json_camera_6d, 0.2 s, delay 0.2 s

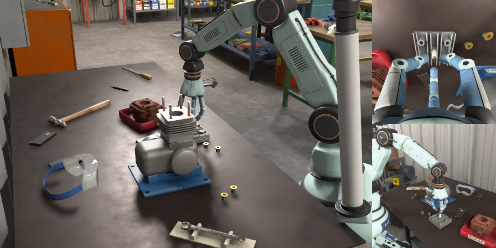R 23 -30 1581, 0 91 41, -15 41 -90, 26, tips 0 -21 147, 18 10 146, -18 10 146. Base. Camera 711, 0 -91 -41
{"arm": {"position": [0.023, -0.030, 1.581], "rotation": [0.989, 0.060, -0.133, -0.146, 0.405, -0.902], "gripper": 0.026, "thumb": [0.000, -0.021, 0.147], "index": [0.018, 0.010, 0.146], "middle": [-0.018, 0.010, 0.146]}, "base": [0.000, 0.000, 0.000]}

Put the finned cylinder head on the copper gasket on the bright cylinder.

{"arm": {"position": [0.023, -0.014, 1.587], "rotation": [0.989, 0.061, -0.134, -0.147, 0.405, -0.902], "gripper": 0.026, "thumb": [0.000, -0.021, 0.146], "index": [0.019, 0.010, 0.146], "middle": [-0.018, 0.010, 0.146]}, "base": [0.000, 0.000, 0.000]}
